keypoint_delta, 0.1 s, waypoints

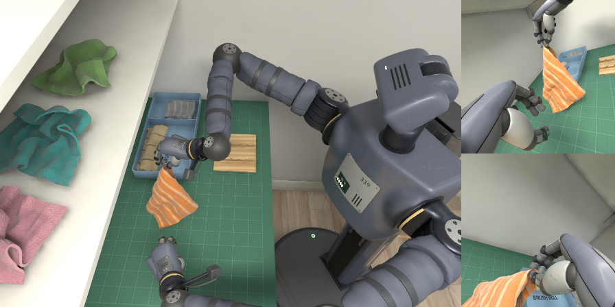R -199 792 598, -37 92 10, -83 -38 41, 0, tips 17 42 123, 23 56 125, 7 54 125, -10 43 56, -22 42 51. L -151 874 355, 2 89 46, 54 38 -75, 24, tips 14 -27 124, 24 -66 125, 7 -66 125, -10 -40 66, -22 -40 59. Base. Camera 1840, 0 78 63, 100 0 0

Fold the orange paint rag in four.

R492500480503502496495499498t500508497i499495498m499497498r500500500l500500500 L506499476499499503505503497t500499500i500500500m500500500l500500499 B498500481
